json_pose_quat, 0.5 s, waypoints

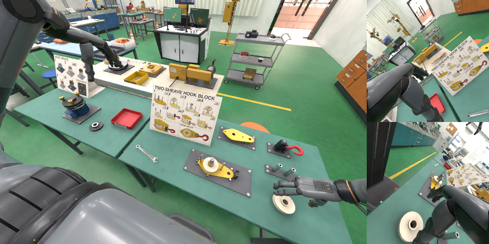R 397 -323 883, 0 1 -100, 2 100 1, 96, tips 17 -13 122, 29 106 124, 6 107 125, -13 40 67. L 405 451 1247, 0 0 -100, -100 0 0, 96, tips 17 13 122, 29 -106 123, 6 -107 125, -18 -107 121. Base. Camera 123 31 1436, 62 27 -73, 40 -92 0
{"right": {"position": [0.397, -0.323, 0.883], "rotation": [0.002, 0.008, 1.000, 0.007], "gripper": 0.096, "thumb": [0.017, -0.013, 0.122], "index": [0.029, 0.106, 0.124], "middle": [0.006, 0.107, 0.125], "ring": [-0.013, 0.040, 0.067]}, "left": {"position": [0.405, 0.451, 1.247], "rotation": [0.000, 0.707, -0.707, 0.000], "gripper": 0.096, "thumb": [0.017, 0.013, 0.122], "index": [0.029, -0.106, 0.123], "middle": [0.006, -0.107, 0.125], "ring": [-0.018, -0.107, 0.121]}, "base": [0.000, 0.000, 0.000]}

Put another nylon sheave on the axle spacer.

{"right": {"position": [0.396, -0.332, 0.875], "rotation": [-0.001, -0.008, 1.000, 0.002]}, "left": {"position": [0.405, 0.451, 1.246]}}
